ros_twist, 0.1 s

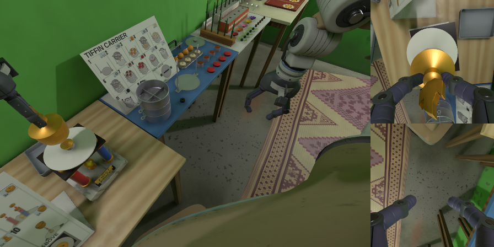R 270 -403 221, 6 7 -100, 79 61 9, 45, tips 0 -31 146, 0 31 147. L 454 149 322, 0 0 -100, 92 38 0, 21, tips 0 19 145, 0 -18 146. Base. Camera 85 -37 624, 52 -28 -81, -48 -88 0

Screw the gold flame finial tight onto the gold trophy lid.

right_twist: {linear: {x: 0.000, y: 0.000, z: 0.000}, angular: {x: 0.00, y: 0.00, z: 0.00}}
right_gripper: {position: 0.045}
right_thumb: {thumb_x: 0.000, thumb_y: 0.000, thumb_z: 0.000}
right_index: {index_x: 0.000, index_y: 0.000, index_z: 0.000}
left_twist: {linear: {x: -0.001, y: 0.002, z: -0.009}, angular: {x: 0.00, y: 0.02, z: -2.13}}
left_gripper: {position: 0.006}
left_thumb: {thumb_x: 0.000, thumb_y: 0.000, thumb_z: 0.000}
left_index: {index_x: 0.000, index_y: 0.000, index_z: 0.000}
cmd_vel: {linear: {x: 0.000, y: 0.000}, angular: {z: 0.00}}
